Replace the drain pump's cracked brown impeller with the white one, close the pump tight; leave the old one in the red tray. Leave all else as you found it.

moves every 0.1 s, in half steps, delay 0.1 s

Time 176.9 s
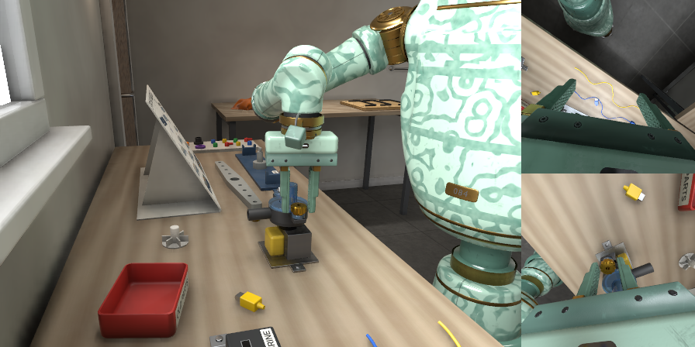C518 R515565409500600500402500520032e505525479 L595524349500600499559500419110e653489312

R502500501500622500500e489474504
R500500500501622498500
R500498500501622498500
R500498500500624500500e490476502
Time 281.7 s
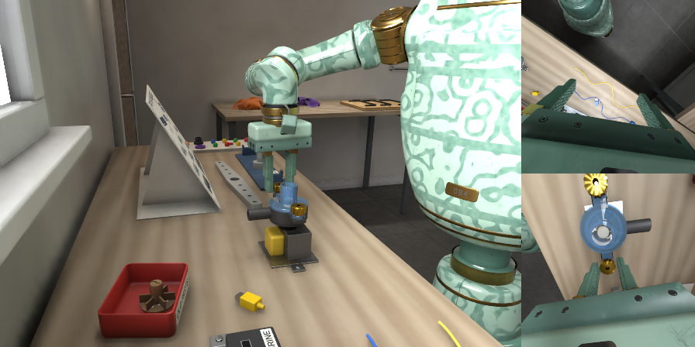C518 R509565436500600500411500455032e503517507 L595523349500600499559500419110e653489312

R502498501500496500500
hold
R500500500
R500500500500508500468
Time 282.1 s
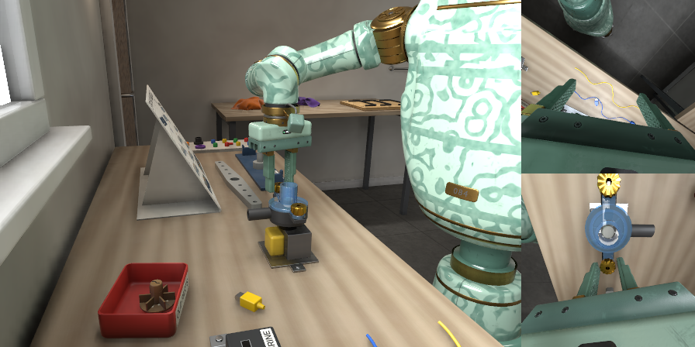C518 R509565436500600500411500453032e503517507 L595524349500600499559499419110e653489312

R500500500500550500500
R500500500500596500500
R497500500500618500500
R499500502502622501500
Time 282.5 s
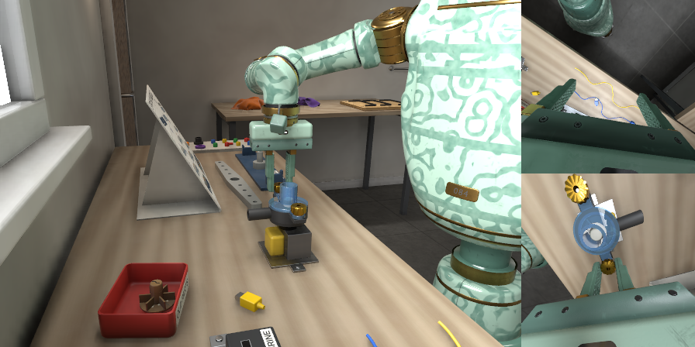C518 R509565436500600500400500508025e503515508 L595523349500600499559500419110e653489312

R499500502502622501500
R499500502500624500500
R499500502500624500500
R500500500501622498500
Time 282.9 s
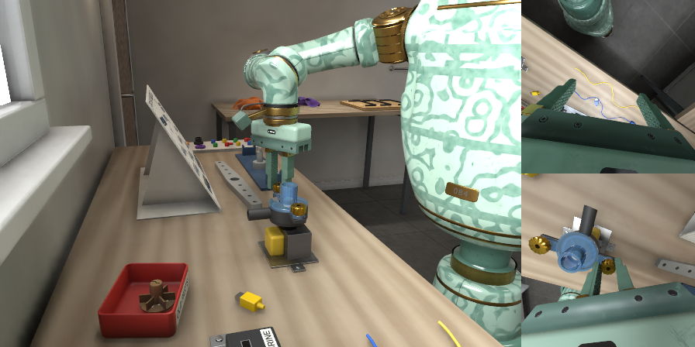C518 R509565436500600500444500583025e502511508 L595524349500600499559500419110e653489312

R500500500501622498500
R500500500503622500500
R500500500502622501500
R500500500502624501500
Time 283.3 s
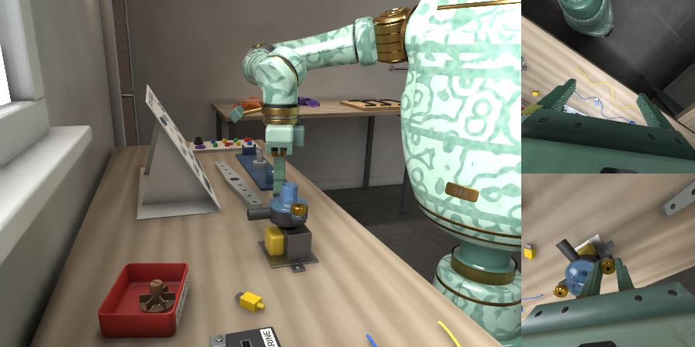C518 R509566436500600500530500596025e501508508 L595523349500600499559499419110e653489312

R500500500501622498500
R500500500501622498500
R498500499501622498500
R498500499503622500500
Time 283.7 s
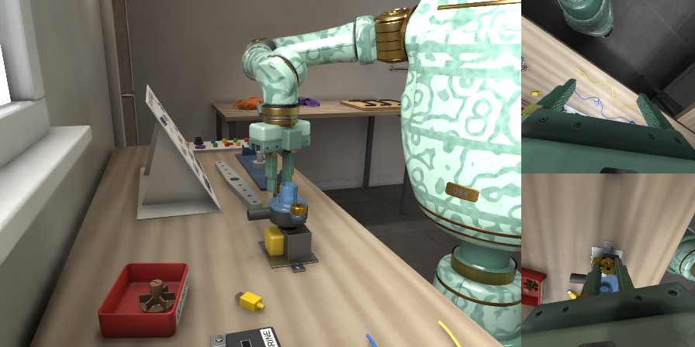C518 R509566436500600500593500537025e500504508 L595523349500600499559499419110e653489312

R498500499503622500500
R498500499500624500500
R498500499500624500500
R497500497500622500500
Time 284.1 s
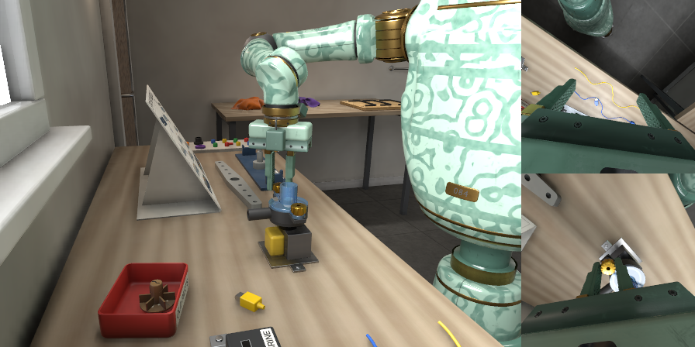C518 R509566436500600500587500450025e500501507 L595523349500600499559499419110e653489312

R497500497500622500500
R497500497502622501500
R496500499502622501500
R496500499502606501510
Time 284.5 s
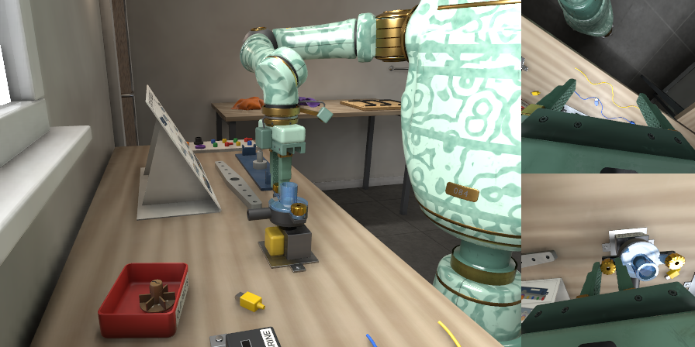C518 R509566436501600500516500401025e499498506 L595523349500600499559499419110e653489312

R496500499502524501507
R500500500500434500500
R502498501499386502500
R502498501499378502500
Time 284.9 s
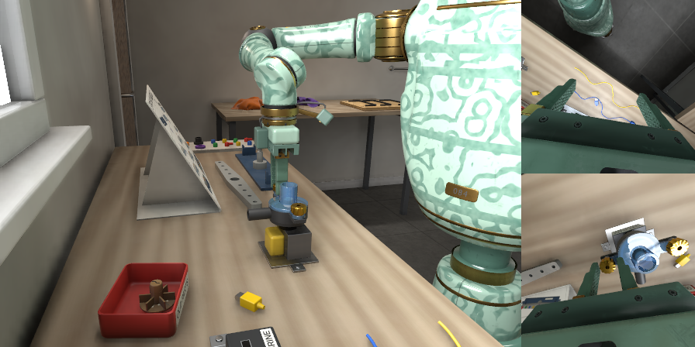C518 R508566436500600500539500408032e499499506 L595524349500600499559499419110e653489312

R500500500500378500500
R500500500501376498500
R500500500500376500500
R502500501498378499500
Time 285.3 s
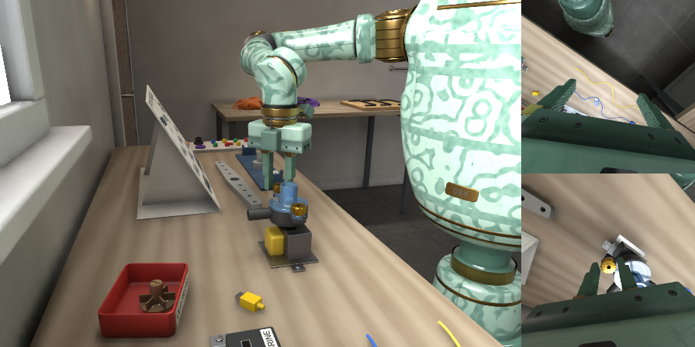C518 R508566436500600500596500473032e500502507 L595524349500600499559500419110e653489312

R502500501500378500500
R500498500500378500500
R503498500500378500500
R502500501498378499500
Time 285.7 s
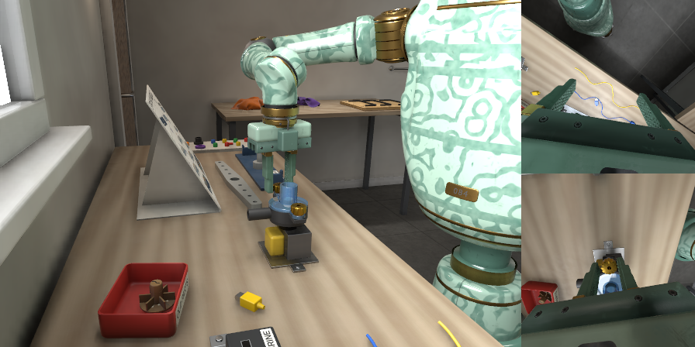C518 R508566436500600501582500558032e500505507 L595524349500600499559500419110e653489312

R502500501498378499500
R500500500499378502500
R500500500499378502500
R500500500500378500500
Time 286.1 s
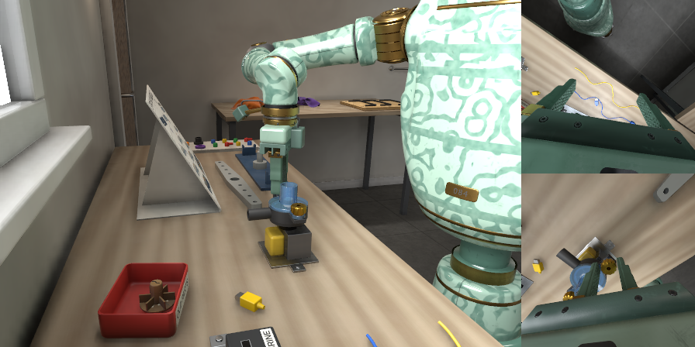C518 R509566436500600500506500600032e501508507 L595524349500600499559500419110e653489312

R500498500498378499500
R500498500498376499500
R502500501499378502500
R502500501499378502500
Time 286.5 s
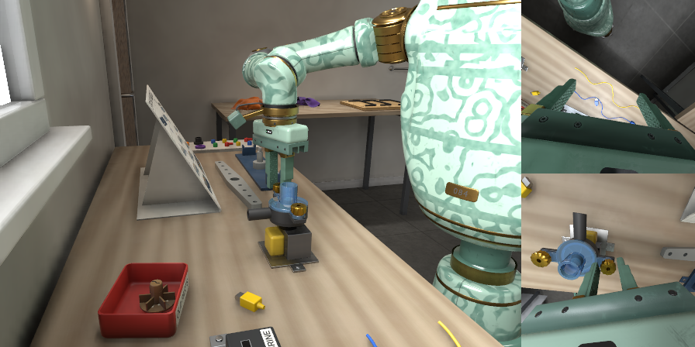C518 R508566436500600500426500567032e502512508 L595523349500600499559499419110e653489312

R502500501500378500500
R500498500498378499500
R500500500498376499500
R500500500500384500500
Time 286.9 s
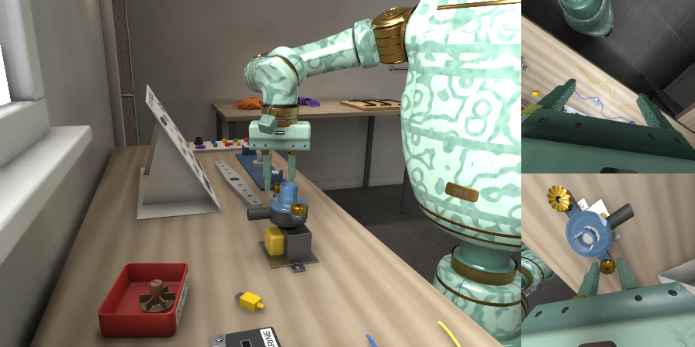C518 R508566436500600500401500484032e503515508 L595524349500600499559500419110e653489312

R500500500500428500500
R500498500500474500500
R502500501500496500500
hold
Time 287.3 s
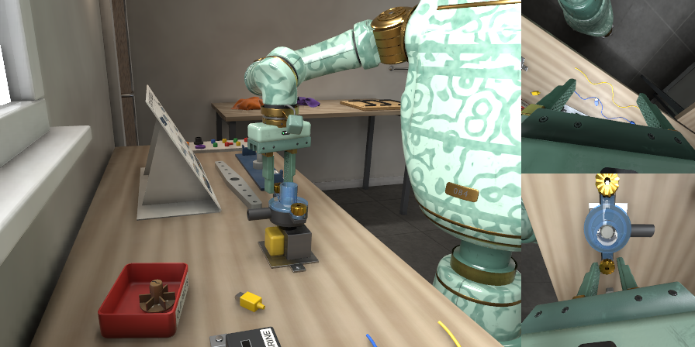C518 R508566436500600500411500454032e503516507 L595524349500600499559499419110e653489312

R502500501500508500468
R500498500500548500500
R498498499500592503500
R498498499502614501500
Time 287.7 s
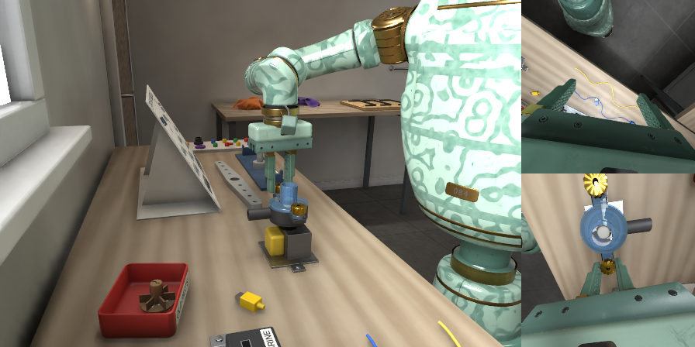C518 R509566436500600500401500485025e503515508 L595523349500600499559499419110e653489312

R498498499500618500500e497490500
R498498499500618500500
R498498499500618500500
R498498499502618501500
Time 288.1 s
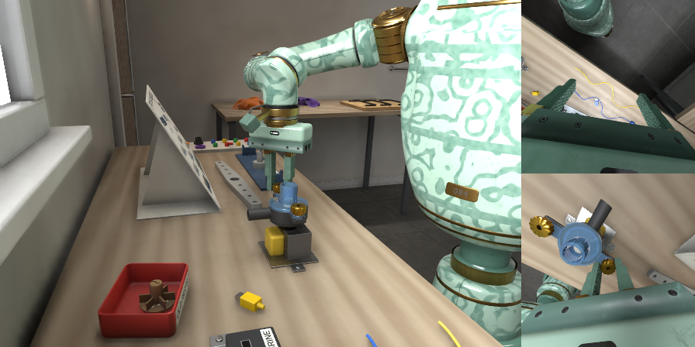C518 R509566436500600500424500565025e502512508 L595523349500600499559499419110e653489312

R498498499502618501500
R498498499502618501500
R498498499502618501500
R498498499502618501500
